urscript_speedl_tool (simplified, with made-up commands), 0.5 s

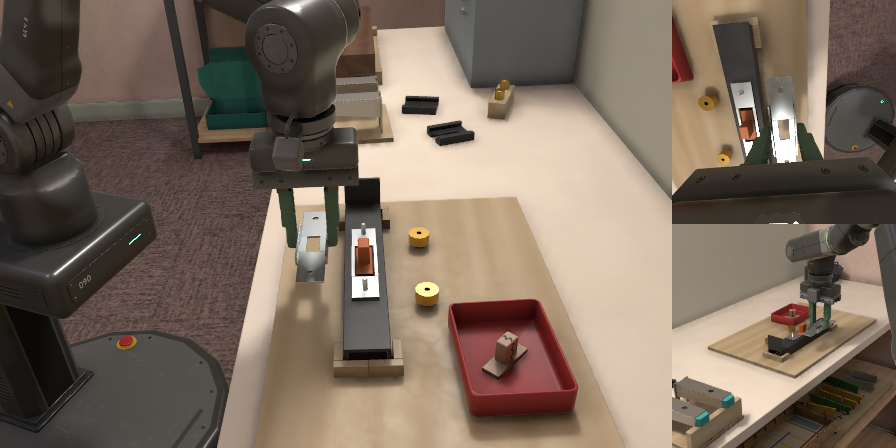R -50 397 610, 0 100 0, -100 0 1, 34. Camera 482, -3 53 85, 100 6 0

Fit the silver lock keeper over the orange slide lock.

speedl(in_tool([-0.001, -0.105, -0.013, 0.00, 0.00, 0.01]), a=5)
rq_move(189)
